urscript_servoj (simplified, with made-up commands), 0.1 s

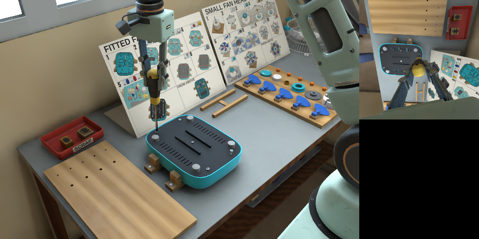R joints 2 34 -4 84 3 63 -112, 581 -51 1018, 0 0 -100, 97 26 0, 31. Torso joints 371. Base. Camera -25 461 1469, 57 -57 -59, -71 -70 -1
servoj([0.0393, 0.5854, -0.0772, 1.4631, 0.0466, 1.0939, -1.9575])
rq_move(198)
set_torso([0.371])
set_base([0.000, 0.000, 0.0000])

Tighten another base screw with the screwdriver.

servoj([0.0209, 0.5875, -0.1029, 1.4665, 0.0627, 1.0903, -1.8459])
rq_move(214)
